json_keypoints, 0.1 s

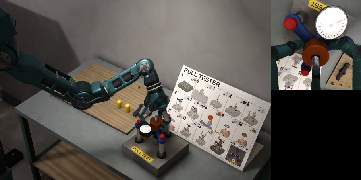R 445 -385 178, 0 0 -100, 25 97 0, 61, tips 0 -39 152, 34 19 152, -34 20 153. Base. Camera -565 -1063 1271, 63 49 -61, 61 -79 -1
{"arm": {"points": [445.3, -385.0, 297.9, 434.5, -424.6, 178.0, 455.0, -346.0, 177.7], "thumb": [0.0, -38.9, 152.0], "index": [33.6, 19.4, 152.3], "middle": [-33.9, 19.6, 152.5]}, "base": [0.0, 0.0, 0.000]}

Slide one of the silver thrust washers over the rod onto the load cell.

{"arm": {"points": [445.3, -385.0, 312.8, 434.5, -424.9, 192.9, 455.1, -346.0, 192.6], "thumb": [0.0, -39.5, 152.1], "index": [33.4, 19.2, 152.3], "middle": [-33.8, 19.4, 152.5]}, "base": [0.0, 0.0, -0.001]}
